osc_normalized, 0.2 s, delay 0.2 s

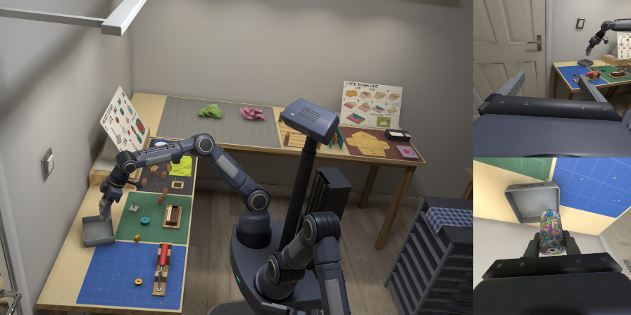R 694 -182 174, 42 6 -91, -13 99 1, 44. L 254 474 257, 88 -47 -7, -48 -88 -4, 110. Base. Camera 637 1183 1285, -27 -81 -53, -96 24 12

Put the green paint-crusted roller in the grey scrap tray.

[0.046, -0.077, -0.190, 0.002, -0.005, -0.094, 0.39, 0.000, 0.000, 0.000, 0.000, 0.000, 0.000, -1.00, 0.000, 0.000, 0.000]
